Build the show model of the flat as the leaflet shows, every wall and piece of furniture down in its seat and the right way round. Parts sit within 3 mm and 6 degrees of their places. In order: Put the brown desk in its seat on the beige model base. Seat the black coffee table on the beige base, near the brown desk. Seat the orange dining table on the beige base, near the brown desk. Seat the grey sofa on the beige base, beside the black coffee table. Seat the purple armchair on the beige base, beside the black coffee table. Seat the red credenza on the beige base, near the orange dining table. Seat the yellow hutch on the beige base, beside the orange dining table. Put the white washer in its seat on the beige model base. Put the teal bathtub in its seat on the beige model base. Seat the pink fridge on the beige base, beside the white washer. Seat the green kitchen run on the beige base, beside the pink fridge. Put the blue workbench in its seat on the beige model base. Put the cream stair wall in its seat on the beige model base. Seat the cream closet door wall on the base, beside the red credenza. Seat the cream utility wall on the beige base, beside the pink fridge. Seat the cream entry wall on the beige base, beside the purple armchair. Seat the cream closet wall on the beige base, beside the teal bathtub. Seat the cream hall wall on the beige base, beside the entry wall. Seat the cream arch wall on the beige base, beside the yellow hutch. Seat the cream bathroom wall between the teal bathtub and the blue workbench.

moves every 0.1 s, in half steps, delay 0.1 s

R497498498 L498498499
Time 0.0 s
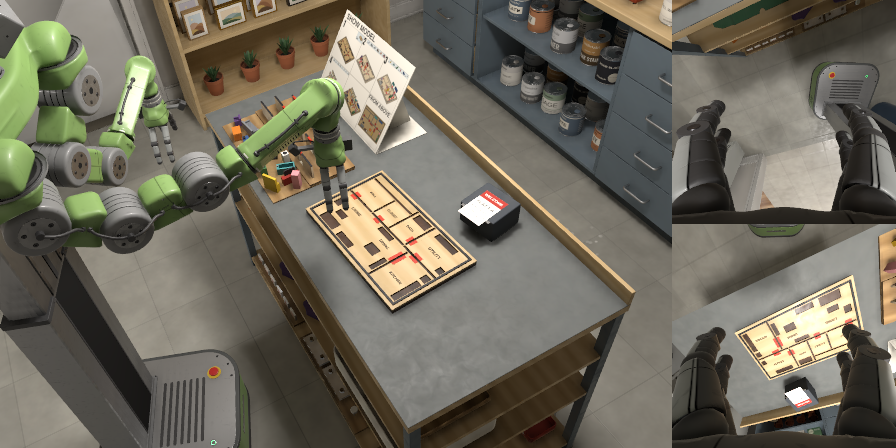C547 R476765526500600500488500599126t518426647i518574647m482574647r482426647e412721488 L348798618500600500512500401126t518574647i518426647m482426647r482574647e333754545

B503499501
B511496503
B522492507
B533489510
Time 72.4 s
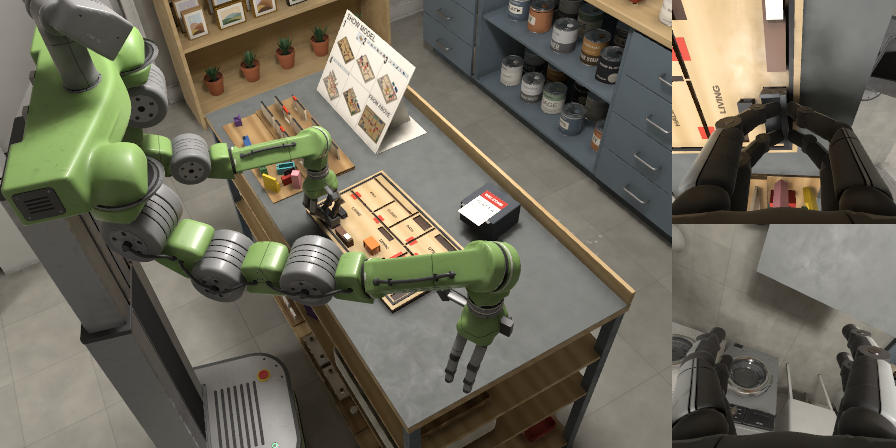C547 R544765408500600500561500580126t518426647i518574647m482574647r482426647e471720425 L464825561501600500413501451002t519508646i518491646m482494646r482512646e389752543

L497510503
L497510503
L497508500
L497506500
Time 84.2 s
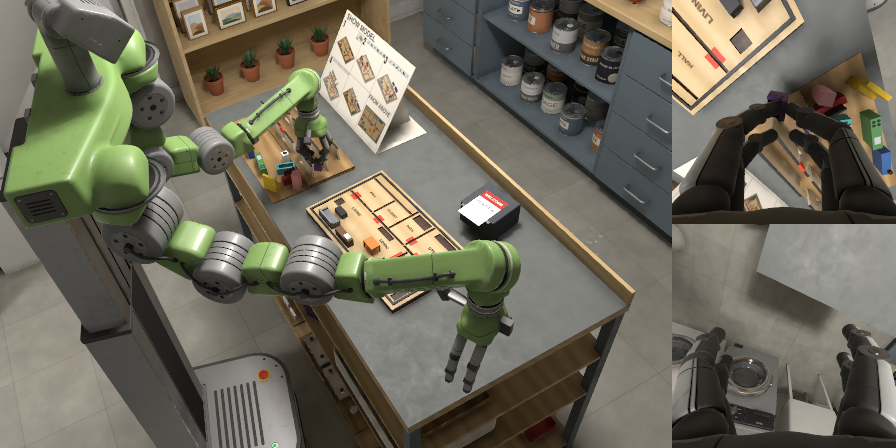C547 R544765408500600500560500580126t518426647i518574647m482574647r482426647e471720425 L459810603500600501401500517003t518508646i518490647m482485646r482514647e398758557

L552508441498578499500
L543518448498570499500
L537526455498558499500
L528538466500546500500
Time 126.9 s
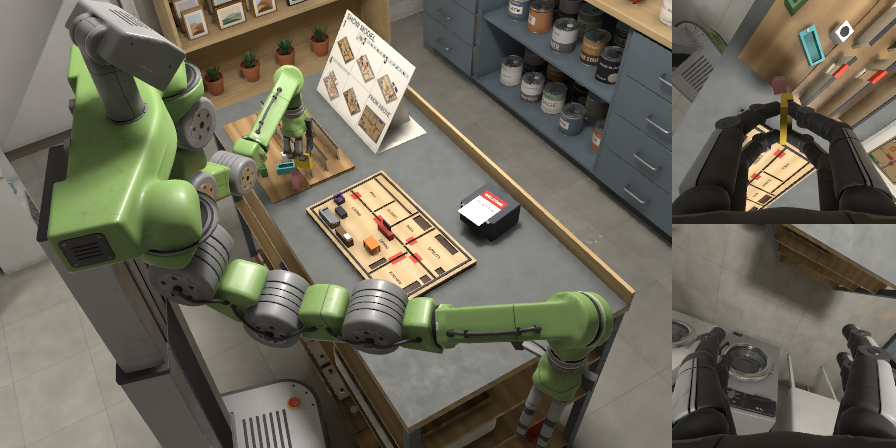C547 R572765381500600500560500580126t518426647i518574647m482574647r482426647e498719399 L451805602499600500533500594003t518509646i518490646m482490646r482509646e415759536

L598500413501460498500
L580500394500462497500e509498460
L566500385500464497500e501502456
L556502379498464499500
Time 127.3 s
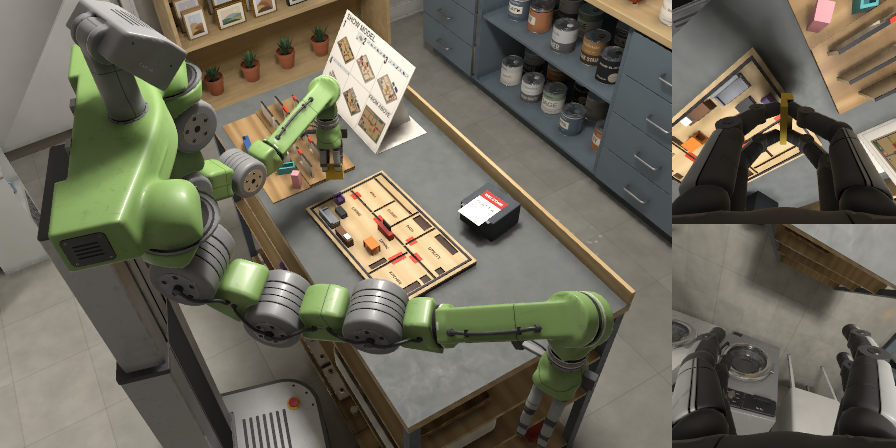C547 R572765381500600500561500580126t518426647i518574647m482574647r482426647e498719399 L473805585499600500505500600003t518509646i518490646m482490646r482509646e420757531

L550502376498466499500
L546502375498466499500
L543502375498466499500
L543504375498468499500
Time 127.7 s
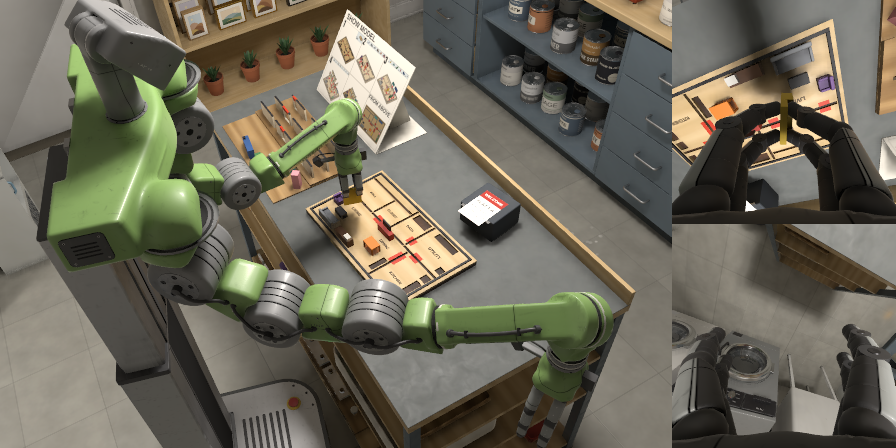C547 R572765381500600500560500580126t518426647i518574647m482574647r482426647e498719398 L485805559499600501480499598003t518509646i518490646m482490646r482509646e418755522

L540508378496470499500
L538518387496470499500
L535528400498474499500
L525540423498480499500
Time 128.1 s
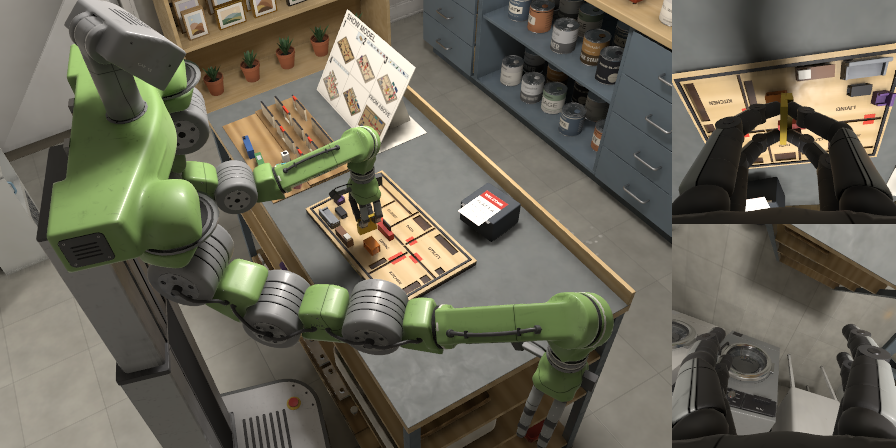C547 R572765381500600500560500580126t518426647i518574647m482574647r482426647e498719399 L494807533499600501458499591003t518509646i518490646m482490646r482509646e420753517

L516546445498484499500
L509544468
L505536486498496499500
L498524496
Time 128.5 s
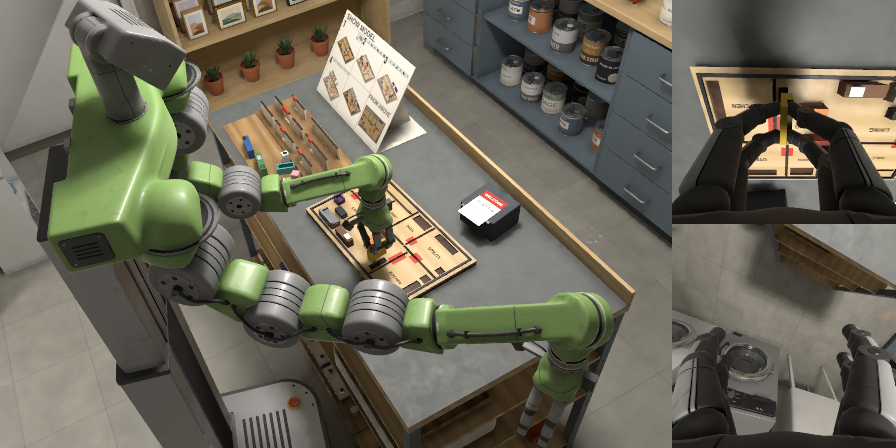C547 R572765381500600500560500580126t518426647i518574647m482574647r482426647e498719399 L499816520499600501448499585003t518509646i518490646m482490646r482509646e422755514

L497512500498500499500
hold
hold
hold
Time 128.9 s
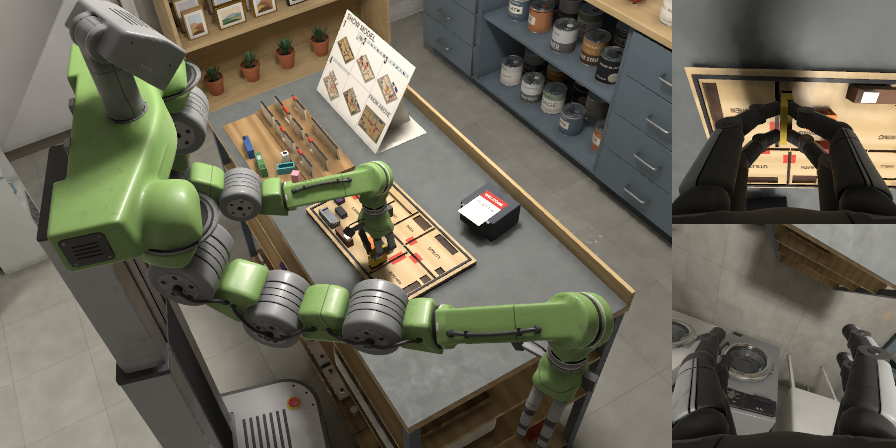C547 R572765381500600500560500580126t518426647i518574647m482574647r482426647e498719399 L499820520500600500447500585003t518509646i518490646m482490646r482509646e422757514

hold
hold
hold
hold
hold
hold
L497500503
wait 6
L497502500
L496506499
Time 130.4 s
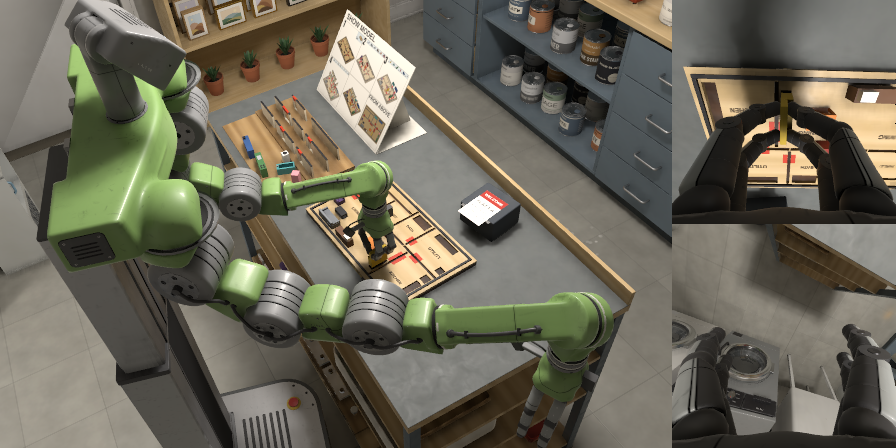C547 R572765381500600500560500580126t518426647i518574647m482574647r482426647e498719399 L499820520500600500447500585003t518509646i518490646m482490646r482509646e422757514

L497508500
L497508500498498499500
L499508502
L496508502
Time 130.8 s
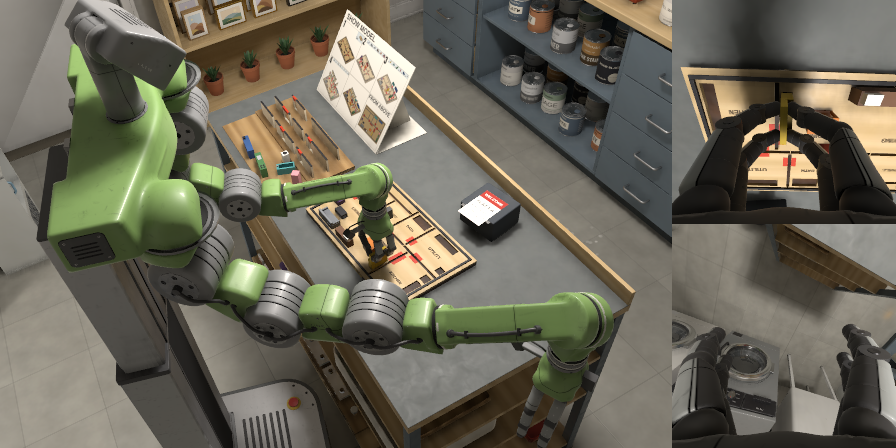C547 R572765381500600500560500580126t518426647i518574647m482574647r482426647e498719399 L499822520500600500447500585003t518509646i518490646m482490646r482509646e422757514

L496506502
L497506500
hold
hold
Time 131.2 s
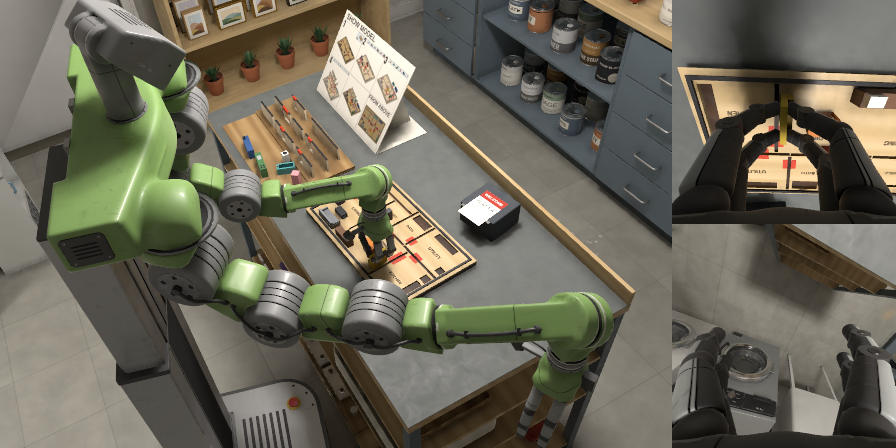C547 R572765381500600500560500580126t518426647i518574647m482574647r482426647e498719399 L499823520500600500446500584002t518509646i518490646m482490646r482509646e422758514

hold
L497504503t500493497i500510496m500509496r500491496
Lt499500500i500501500m500501500r500499500
Lt500501500i500499500m500499500r500501500
Lt500501500i500499500m500499500r500501500
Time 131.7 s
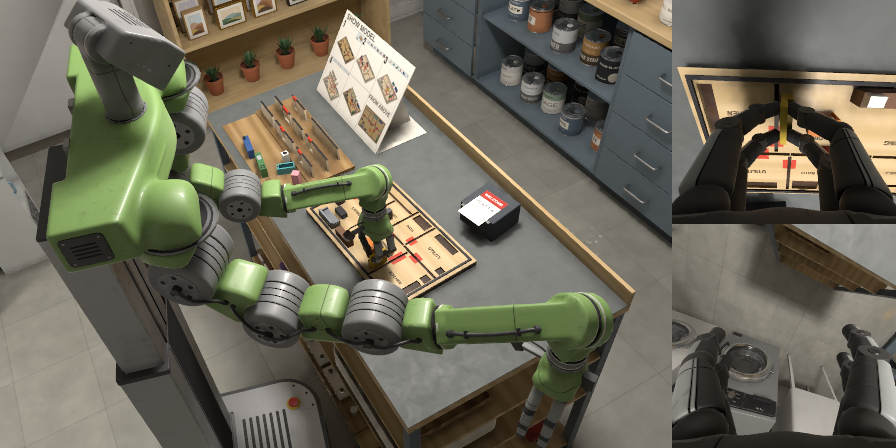C547 R572765381500600500560500580126t518426647i518574647m482574647r482426647e498719399 L499823520500600499447500584005t518510647i518489647m482489646r482510646e422758514

L497500500t500502500i500498500m500498500r500502500
L497494500t500503500i500498500m500498500r500503500
L496484502t500509500i500492500m500491500r500509500
L496474505500498500500t500511500i500489500m500489500r500511500
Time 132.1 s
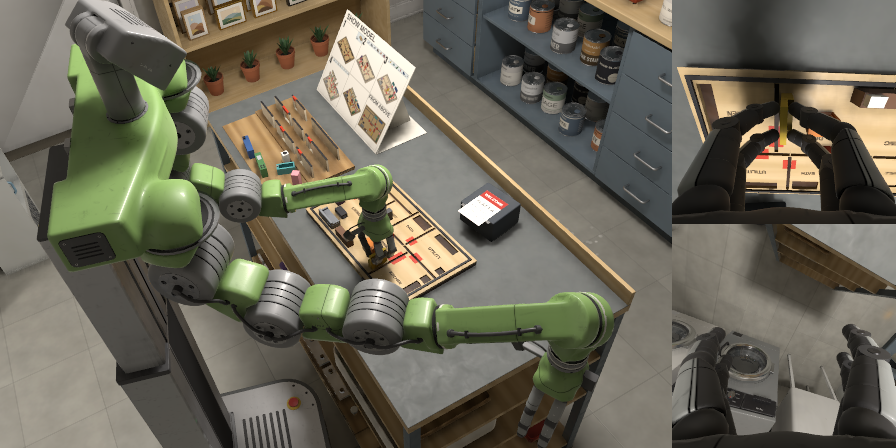C547 R572765381500600500560500580126t518426647i518574647m482574647r482426647e498719399 L499823520500600500447500584011t518513647i518487647m482487646r482513646e422758514

L490462520499488502500m500492500r500509500
L484456542497474503500
L472464574499452504500m500498500
L461474602500432506500r500501500e496488520
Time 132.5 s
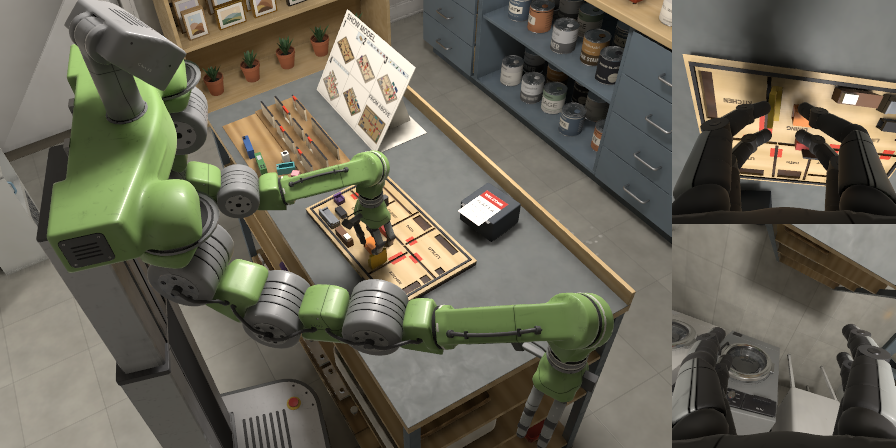C547 R572765381500600501560500580126t518426647i518574647m482574647r482426647e498719398 L497815526499600498436501576030t518523647i518477647m482477646r482523647e421755515

L454488616501422508500
L454496622501420508500
L454500625502418510500
L455500623503418508500
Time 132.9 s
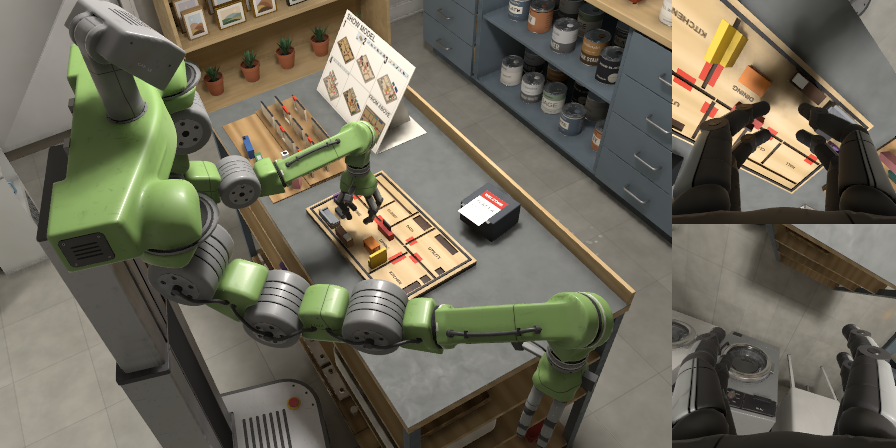C547 R572765381500600500560500580126t518426647i518574647m482574647r482426647e498719399 L488813550495600496405496530031t518523647i518476647m482476646r482523647e420752520

L453500623505418510500
L451500622506418511500
L450500621506418511500
L448502617508418509500
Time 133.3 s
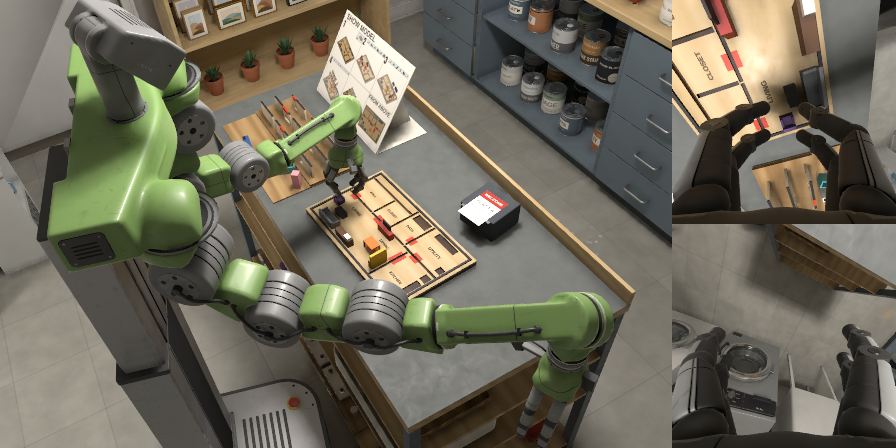C547 R572765381500600500560500580126t518426647i518574647m482574647r482426647e498719398 L478813576490599494405489470031t518523647i518476647m482476646r482523647e424749529

L444500616509418511500
L438500610511420512500
Re503496500 L432500605511418512500e507490565
L426500600511418512500
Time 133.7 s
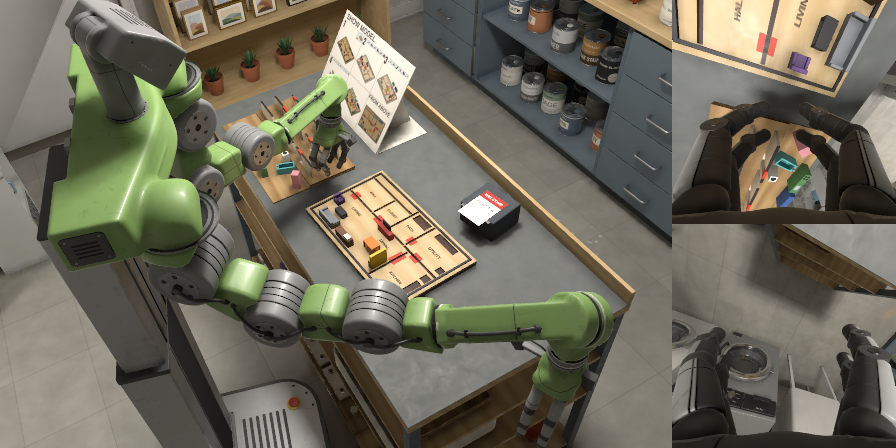C547 R572765381500600500560500580126t518426647i518574647m482574647r482426647e498719398 L466813600486599492440485421031t518523647i518476647m482476646r482523647e426745542

L418500596512420513500
L412500588514420515500
L409502579514424515500
L410502572514430512500
